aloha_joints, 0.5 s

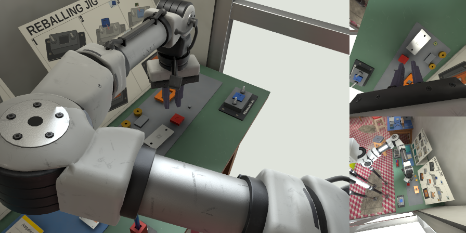R joints -26 102 91 114 -100 -84 -41, 623 -236 89, 0 -1 -100, 72 69 -1, 19. Torso joints 606. Base. Camera 397 197 546, 31 -62 -72, -88 -48 3
[-0.456, 1.776, 1.580, 1.991, -1.754, -1.469, -0.720, 0.17, 0.606, 0.000, 0.000, 0.000]

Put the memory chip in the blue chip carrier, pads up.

[-0.637, 1.765, 1.639, 1.939, -1.722, -1.429, -0.892, 0.17, 0.604, 0.000, 0.000, 0.000]
